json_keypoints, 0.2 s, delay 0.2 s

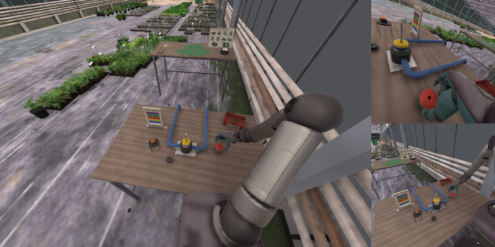R 475 -35 70, -16 22 -96, 82 58 0, 42, tips 15 8 124, 15 86 125, 6 44 74, -10 40 66, -21 39 59. Base. Camera 20 159 778, 66 5 -75, 8 -100 0
{"arm": {"points": [494.4, -61.2, 185.3, 450.0, -52.5, 69.9, 500.6, -16.8, 69.8], "thumb": [15.2, 7.7, 124.4], "index": [15.1, 85.7, 125.2], "middle": [6.5, 43.5, 74.2], "ring": [-9.7, 40.2, 66.3], "little": [-21.2, 38.8, 59.5]}, "base": [0.0, 0.0, 0.000]}

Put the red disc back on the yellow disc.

{"arm": {"points": [494.5, -60.5, 163.1, 450.1, -51.8, 47.7, 500.7, -16.1, 47.6], "thumb": [15.3, 8.4, 124.4], "middle": [6.5, 44.2, 74.3], "ring": [-9.8, 40.2, 66.6], "little": [-20.7, 38.8, 58.7]}, "base": [-0.1, 0.1, 0.000]}
